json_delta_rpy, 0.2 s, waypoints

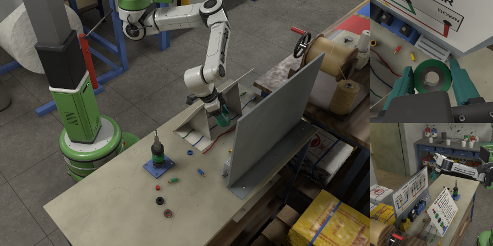R 767 -378 338, 52 5 -85, 9 -100 0, 55. Base. Camera 746 -1293 1231, -11 69 -72, 99 15 0

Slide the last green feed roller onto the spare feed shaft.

{"arm": {"position": {"x": 0.0, "y": 0.5, "z": 0.7}, "rotation": {"roll": -0.1, "pitch": 0.0, "yaw": 0.0}, "grip": 0.48}, "base": {"forward": -10.4, "left": -14.3, "turn_left": -1.4}}
